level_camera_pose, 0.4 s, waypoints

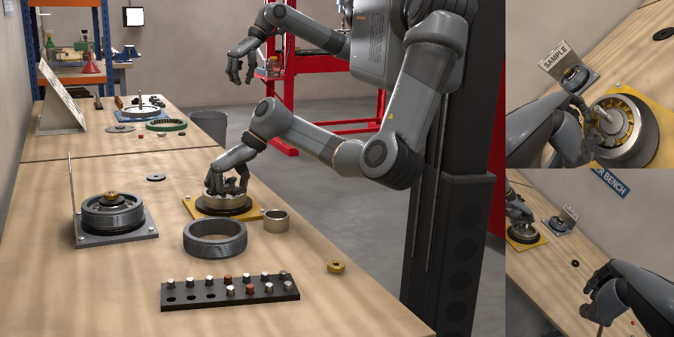R -31 225 1639, 0 100 1, -89 0 -47, 17, tips 17 30 124, 25 63 125, 6 63 125, -13 40 67. L -59 439 1167, 1 100 -1, 97 0 26, 7, tips 17 -30 108, 25 -63 109, 6 -44 75, -13 -40 66. Camera 492, 0 30 95, 100 0 0
R492556660500600501411500453017t500500500i500500500m500500500r500500500 L485610542501600499597500526007t500500500i500500500m500500500r500500500

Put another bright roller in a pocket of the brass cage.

Rt501500500 L486602531500600499598500521009t500502499i500498500m500500499
